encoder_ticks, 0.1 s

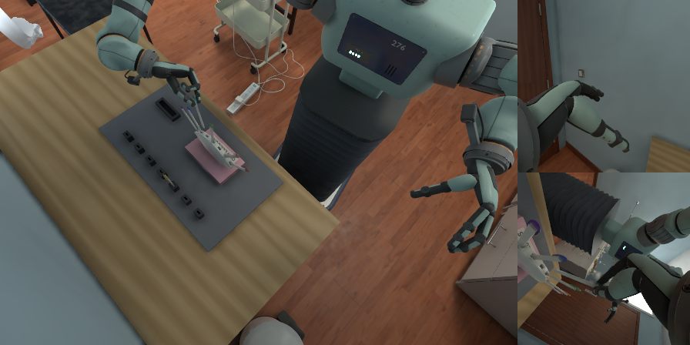R joints 98 87 -118 84 -35 111 -52, 431 -308 226, 32 86 -40, -93 36 3, 0, tips 13 32 105, 14 46 105, 5 34 57. L joints -46 121 70 141 57 -80 172, 467 226 394, 72 -43 -54, -66 -67 -35, 81, tips 13 10 103, 18 -89 104, 3 -89 105. Torso joints 240. Base. Camera 736 29 829, -36 -16 -92, -55 83 8
3167,3036,707,3009,1652,3307,1458,0,13,32,105,14,46,105,5,34,57,1527,3430,2849,3653,2698,1136,4009,81,13,10,103,18,-89,104,3,-89,105,240,0,0,2048

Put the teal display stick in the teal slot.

3163,3014,714,2985,1586,3377,1381,0,14,38,102,15,39,104,5,35,57,1529,3429,2850,3653,2700,1136,4007,81,13,10,103,18,-89,104,3,-89,105,239,0,0,2048
